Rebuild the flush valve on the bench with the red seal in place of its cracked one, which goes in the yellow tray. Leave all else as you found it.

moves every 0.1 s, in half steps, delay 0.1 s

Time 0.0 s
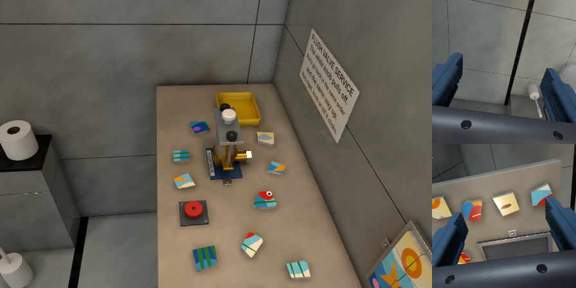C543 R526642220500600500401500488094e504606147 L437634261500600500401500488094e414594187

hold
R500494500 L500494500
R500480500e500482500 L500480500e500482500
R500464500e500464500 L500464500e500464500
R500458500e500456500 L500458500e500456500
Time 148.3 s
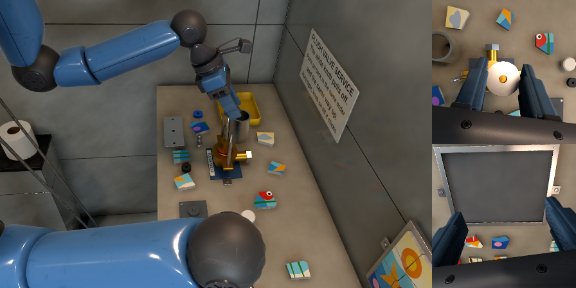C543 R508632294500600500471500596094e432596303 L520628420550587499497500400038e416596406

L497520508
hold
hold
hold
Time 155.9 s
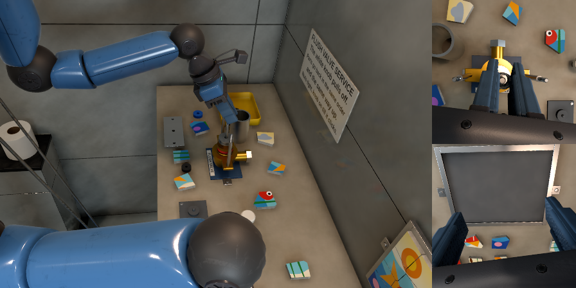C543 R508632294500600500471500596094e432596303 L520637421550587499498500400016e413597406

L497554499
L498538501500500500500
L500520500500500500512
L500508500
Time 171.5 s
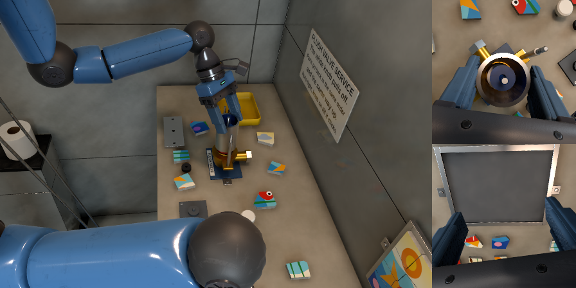C543 R508632294500600500471500596094e432596303 L519642420539587469438500422057e422596410

L497514499
L498512501
L500510500500500500510
L500506500500500500509
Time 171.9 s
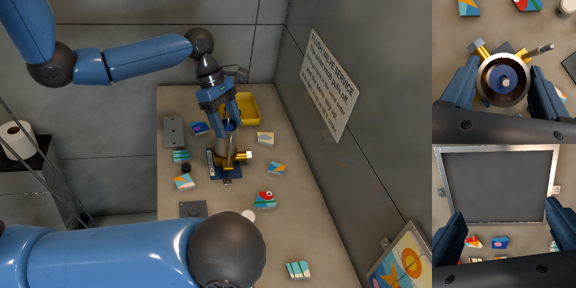C543 R508632294500600500471500596094e432596303 L519646420539587469438500422057e422596410

hold
hold
hold
hold
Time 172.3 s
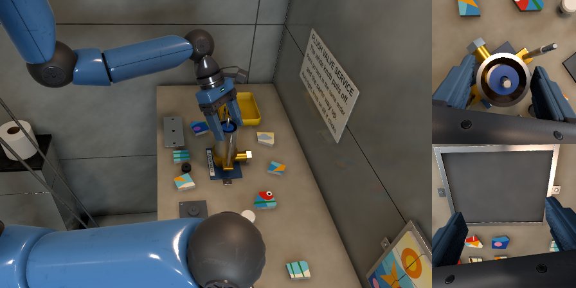C543 R508632294500600500471500596094e432596303 L519646420539587469438500422066e422596410

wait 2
L498484501
L496464502502500499512
L485442511504504500500
L470426521508510503500
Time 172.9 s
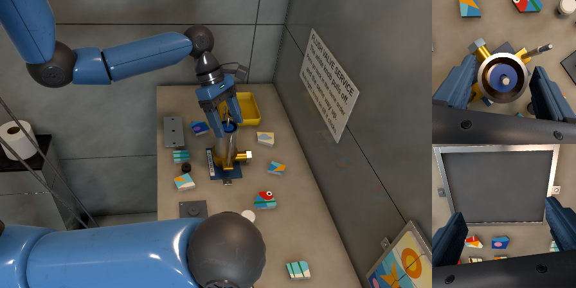C543 R508632294500600500471500596094e432596303 L519643420539587469438500422066e422596410

L451430538515518505500
L435448551520524507500
L431478553521526508500
L435506551522526510500
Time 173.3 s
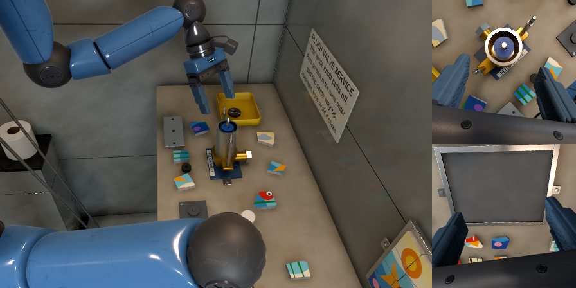C543 R508632294500600500471500596094e432596303 L507628429532592475427507432078e419596410

L440532547520528511500
L444552543520530511500
L450568541520530511500
L453578537519528514500
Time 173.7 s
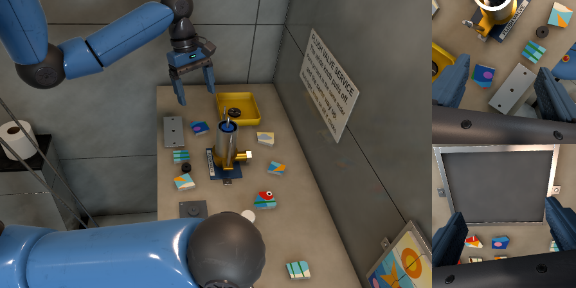C543 R508632294500600500471500596094e432596303 L494636439520597484413510451078e415596408

L456586534519528514500
L458588533516530513500
L458588533514528513500
L460580530514526513500
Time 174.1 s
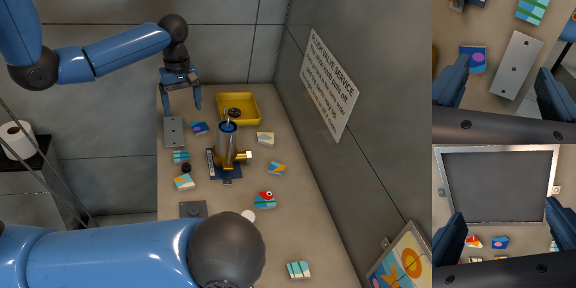C543 R508632294500600500471500596094e432596303 L486653446509599492405506470078e413596407

L470560521511520511500
L480538515507512506500
L491518508503506503500
hold
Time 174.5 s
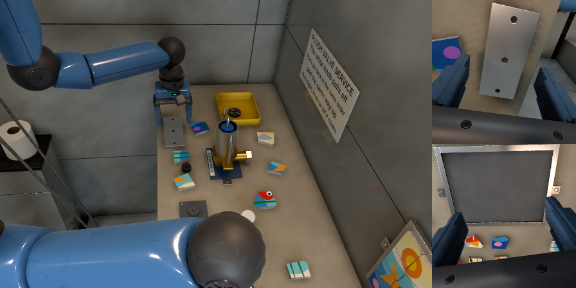C543 R508632294500600500471500596094e432596303 L479668452500600500401500486078e413596407

hold
hold
hold
L500512500
L500526500
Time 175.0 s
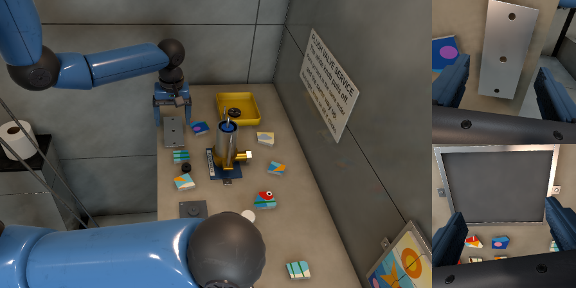C543 R508632294500600500471500596094e432596303 L479669452500600500401500486078e413596408

L500534500
L500536500
L502528499
L503518501502500499469
